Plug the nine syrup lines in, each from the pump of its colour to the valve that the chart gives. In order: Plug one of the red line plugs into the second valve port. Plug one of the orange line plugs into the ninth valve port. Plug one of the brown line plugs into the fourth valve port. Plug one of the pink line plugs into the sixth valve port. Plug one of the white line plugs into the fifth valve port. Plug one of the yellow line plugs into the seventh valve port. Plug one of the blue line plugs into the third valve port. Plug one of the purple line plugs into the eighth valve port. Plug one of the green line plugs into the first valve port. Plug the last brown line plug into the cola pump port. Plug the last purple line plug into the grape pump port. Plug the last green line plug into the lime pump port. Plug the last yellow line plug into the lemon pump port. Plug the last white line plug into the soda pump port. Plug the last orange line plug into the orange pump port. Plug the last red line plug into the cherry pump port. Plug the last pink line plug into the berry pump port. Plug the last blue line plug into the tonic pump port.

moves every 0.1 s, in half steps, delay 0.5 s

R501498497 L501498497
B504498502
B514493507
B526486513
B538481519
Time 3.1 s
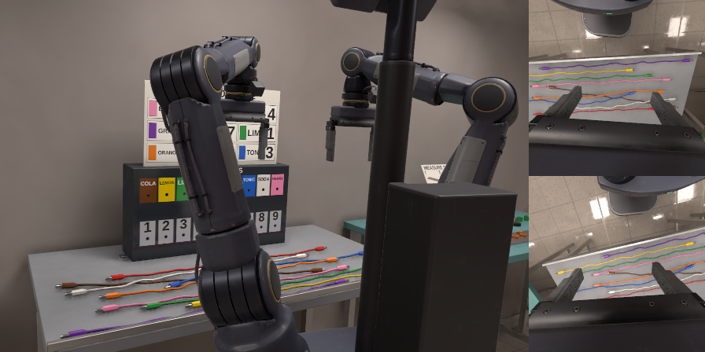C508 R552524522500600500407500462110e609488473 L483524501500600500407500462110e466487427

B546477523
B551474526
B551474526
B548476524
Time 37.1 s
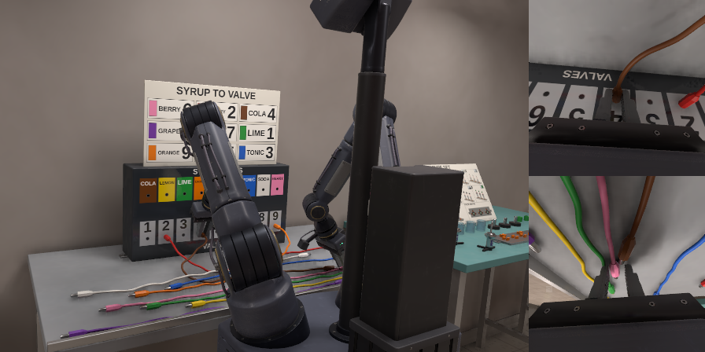C508 R566613582547585524453501588024e573494554 L452598603473585546414500449014e462505510

R496474502501492502500 L493480470
R490456503502484499500 L481472451500494500500
R480444506502476499500 L468478436500480500500
R467444511500468500500 L457488428500470500500
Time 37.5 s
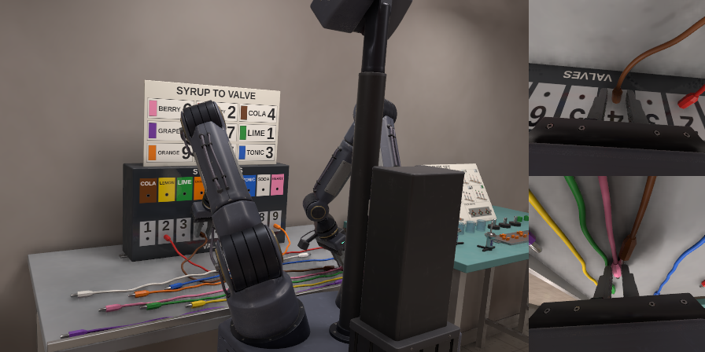C508 R566613581547585524453501588014e573494554 L452598602473585546414500449029e463505510

R454450516500466500500 L452494428500466500500
R444458519500464500500 L450498427500464500500e502484470
R438468520500464500500 L449502425500462500500e498486471
R433474520500464500500 L447504426500462500500
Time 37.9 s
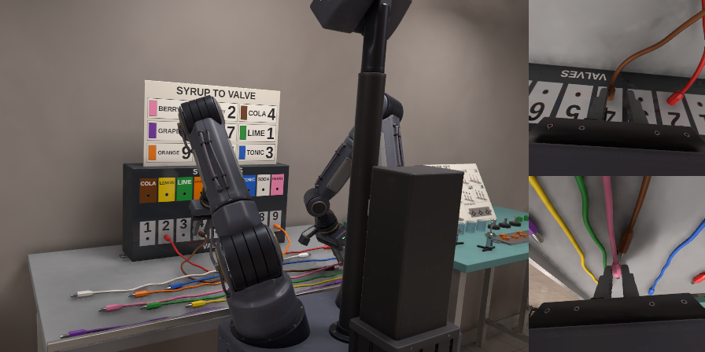C508 R564606582545585529445500584014e579491548 L449594595471585544416500446029e463500502

R431480519500464500500 L447504426498462501500
R429486520501462502500 L446504425498462501500
R429490520501462502500 L449506425500462500500
R429492520501464502500 L447506426500462500500
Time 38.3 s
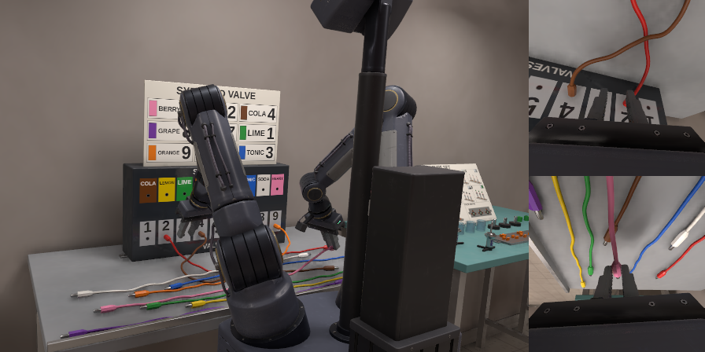C508 R555597586537585538428500569014e583489544 L440594581462585537430500428029e464496496

R431494519500464500500 L448508428498464501500
R431496519500464500500 L448508428498462501500
R429498520501464502500 L449508425500462500500
R428500523501462502500 L449508425500462500500
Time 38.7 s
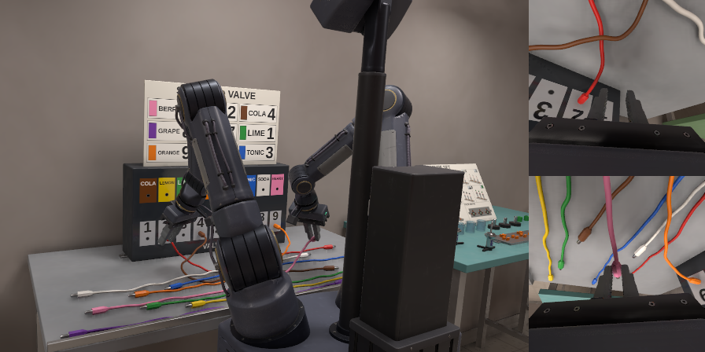C508 R538593591523585548410500543014e578489545 L427595562452585523457500410029e464493490

R430500522501464502500e482514526 L450508427500462500500
R430502522501464502500 L448510428500462500500
R430504522500464500500 L448510428500464500500
R432504521500464500500 L452510433498466501500
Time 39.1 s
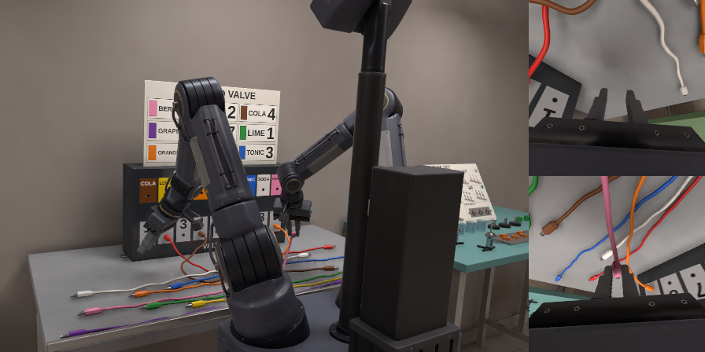C508 R522592595509585552401500517014e573491548 L416597546448585508485500401029e462493487

R433506523501462502500 L456508435498466501500
R437508522501464502500 L463508445500470500500
R442510522500468500500 L467506452500476500500
R450510520500472500500 L474504460500482500500
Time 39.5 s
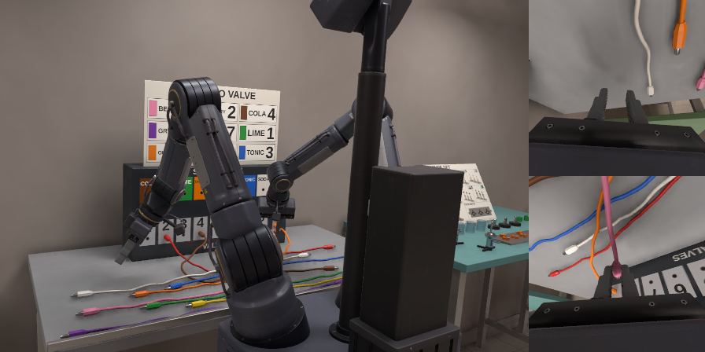C508 R506592600494585553401500489014e568494554 L404599530448585493513500401029e460494485

R460512519501476502500 L478504468
R467510518501484502500 L487502480501496502500
R475510516 L494500489
R484508509
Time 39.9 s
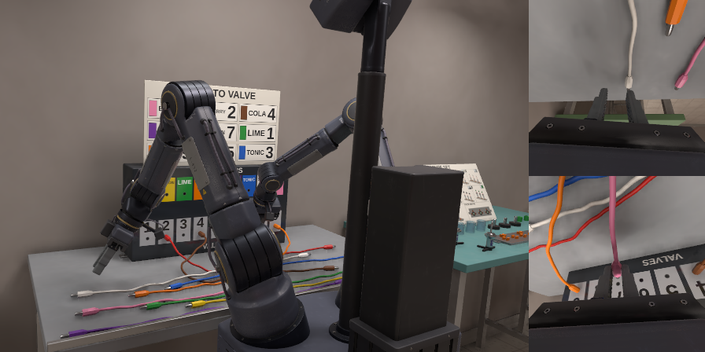C508 R491594605480585550407500463014e564499560 L395602517451585481536500407029e457495486

R495502503
hold
hold
R502500499
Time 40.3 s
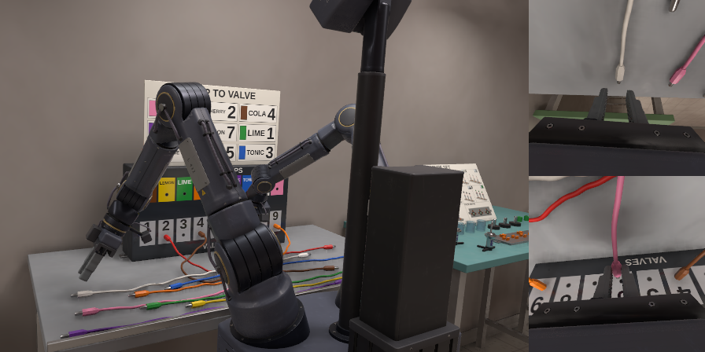C508 R482597609473585546414500449014e560503564 L391603511452585478543500410029e455496485

hold
hold
hold
hold
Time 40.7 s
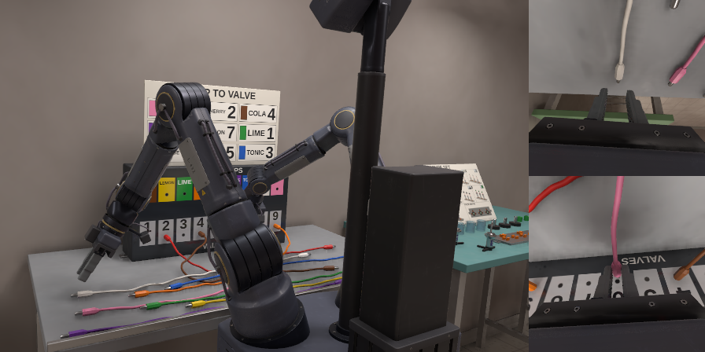C508 R480598610473584546414500449014e559504565 L390603511452585478543500410029e455496485

R501498506
R499496514
R497496515
R495498512
R494498510
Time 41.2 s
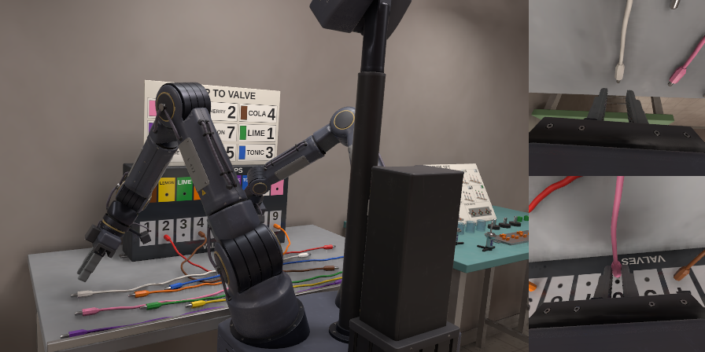C508 R480598610473584546414500450014e559504565 L390603511452585478543500410029e455496485

R496498509
R498498505
hold
hold
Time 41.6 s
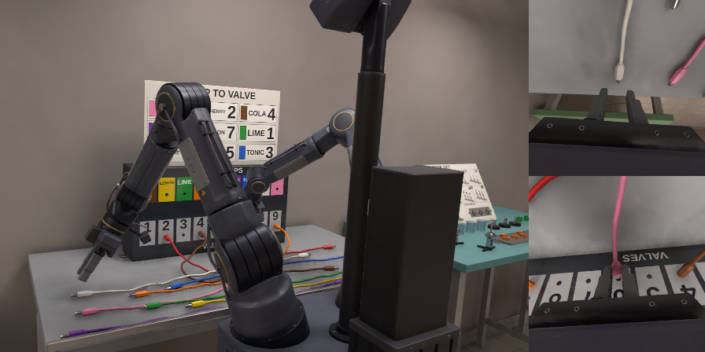C508 R479598613473584546414500450014e558505566 L390603511452585478543500409029e455496485

R497498511 L506516499
R492498518 L509534500
R490500524 L510540501
R489498522 L507536501500498500500
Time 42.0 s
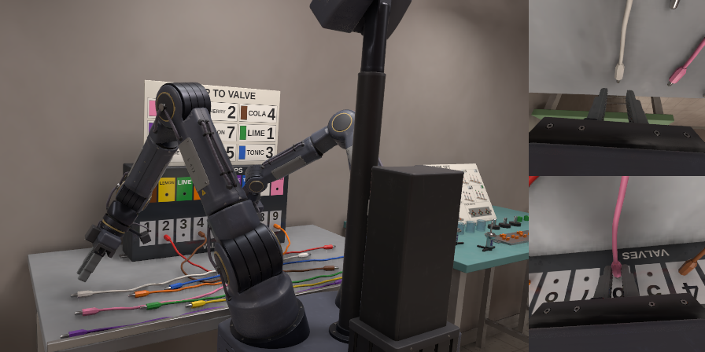C508 R478598614473585546414500449014e558506567 L391603511452585478543500410029e455496485

R491498521 L504530500
L503520501500500500500
R498498505 L502510499
R504498498
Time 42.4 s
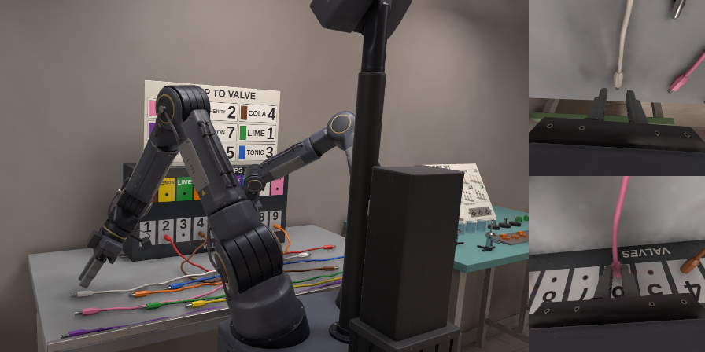C508 R477598616474585545414500450014e557508568 L392609511452585478543500410029e454498489

R504498495
hold
hold
hold
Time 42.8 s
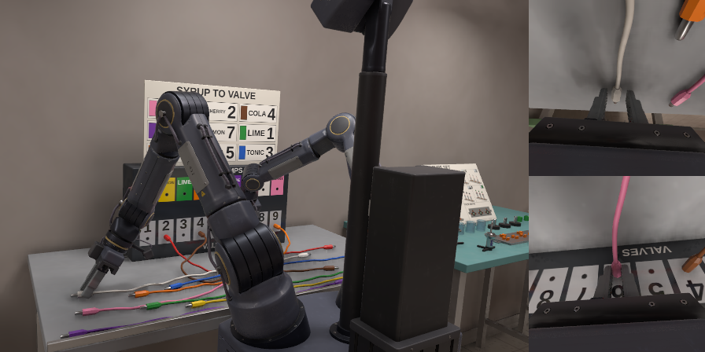C508 R477598617474585545414500450014e556508568 L392614512452585477543500410029e453500494

hold
hold
hold
R505498497500500500515 L504498500500500500471
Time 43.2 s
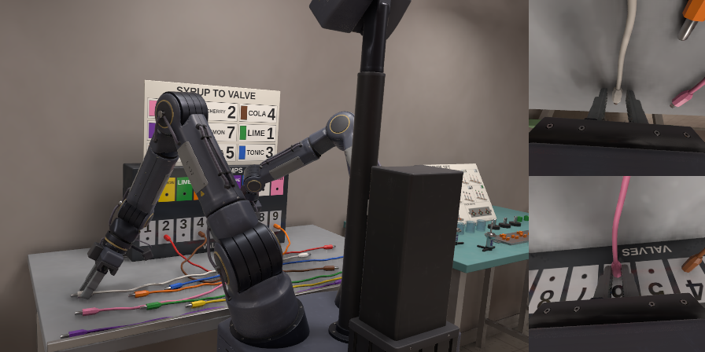C508 R477598617473584546414500449014e557507568 L392614512452585477543500410029e453500493

Le494502497
L502498499
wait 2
L502498499
hold
R501498497
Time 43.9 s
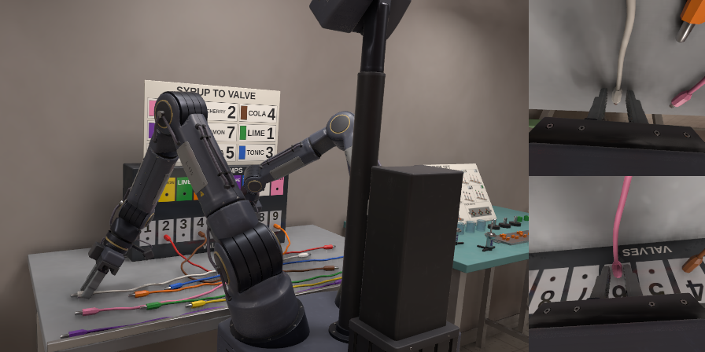C508 R478598617473584546414500449029e557507568 L392614512452585477543500410029e453500492

R511492494 L503486501500502500500
R528482485 L504462503500506500500
R553476481500506500500 L513438511500514500500
R576480477500514500500e549470476 L526424522500524500500
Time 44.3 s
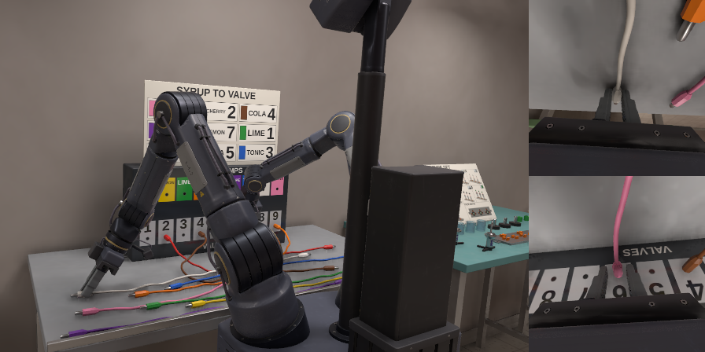C508 R477598617473584546414500449029e557507568 L392614512452585477543500410015e453500492

R591488479500524500500 L540424540500532500500
R600494483500532500500 L554432555500536500500
R604498483500538500500 L565446565500538500500
R606500482500538500500 L570460571500536500500
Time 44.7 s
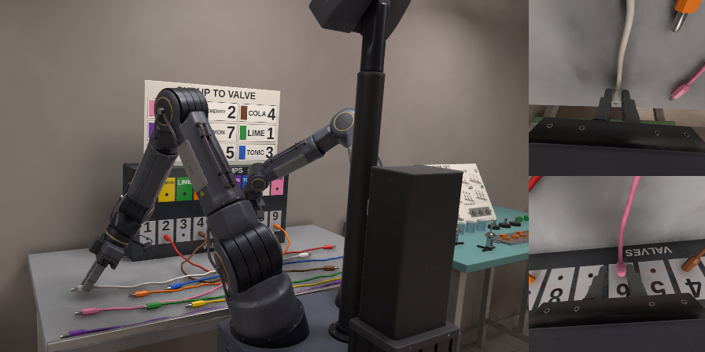C508 R483595614474584547413500451029e562503565 L393606513451585480538500408015e455496486

R604502483499538498500 L574472574500536500500
R602504484499538498500 L576480575500538500500
R601506482500538500500 L576488575500538500500
R606506482500538500500 L581492579500538500500
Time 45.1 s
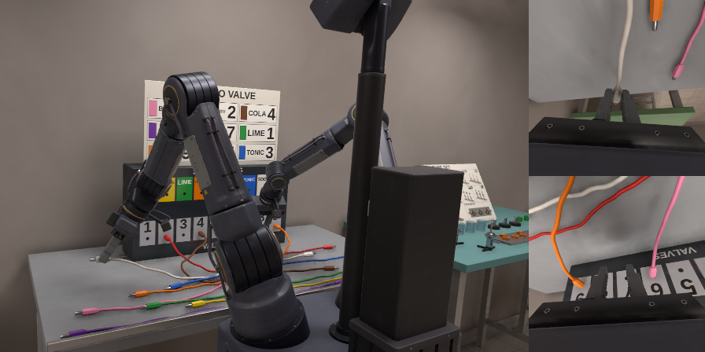C508 R504593610485584552404500472029e572496557 L404592525448585494512500401015e462490475

R607506483499538498500 L583496578502538499500
R604508483497538499500 L580500577502536499500
R601508482500538500500 L577502576502536499500
R603508481500538500500 L578504578500538500500
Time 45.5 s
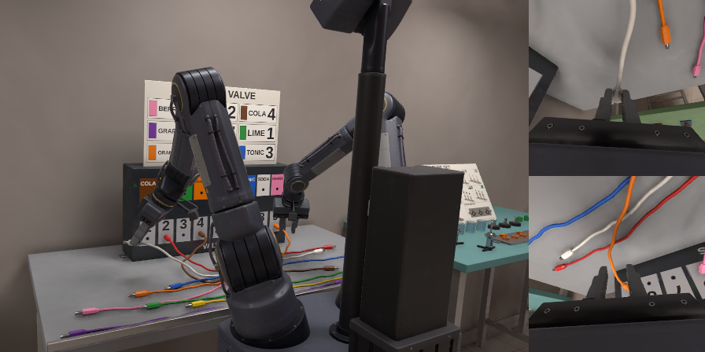C508 R527594607500584554400500500029e580492551 L420587541448585508484499401015e465489476

R605508480500538500500 L578506581500538500500
R603510481499536498500 L576508582502538499500
R601510482499536498500 L572512579502538499500
R603508481500538500500 L571516582500538500500
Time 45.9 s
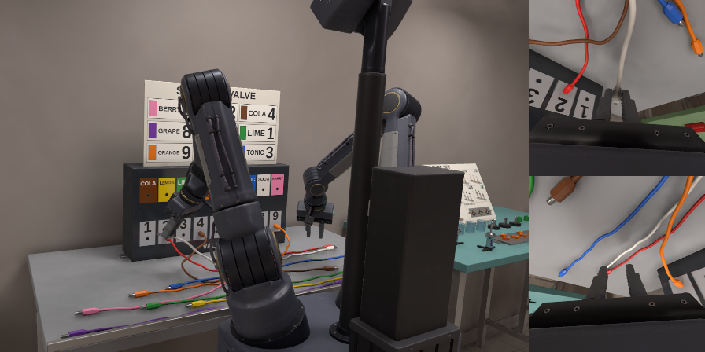C508 R550596604515585551404499528029e588490545 L437587559452585522457500410015e468490483

R601508480500538500500 L564520581500534500500
R601510480500538500500 L554522575501532497500
R597510482499536498500 L543524568501528497500
R590508481499534498500 L532524555502522499500
